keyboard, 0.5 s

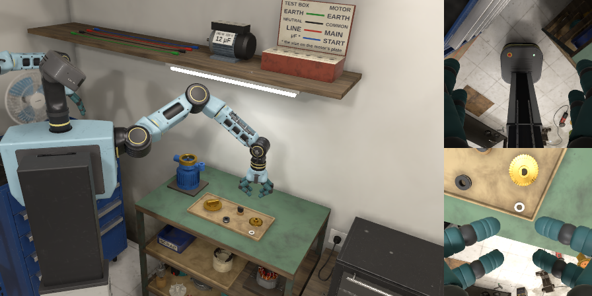R 173 866 1260, 0 100 0, 98 0 -19, 28, tips 19 -22 109, 19 22 109, -19 22 109, -19 -22 109. L -632 622 1481, 0 100 0, 97 0 24, 112, tips 19 66 131, 19 -66 131, -19 -66 131, -19 66 131. Base. Camera 1038, 2 46 89, 100 -4 0

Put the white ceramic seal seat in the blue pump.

R> a4 f75 s30 k13 j2 x3 thumb 0 0 1 index 0 0 1 middle 0 1 1 ring 0 -1 1
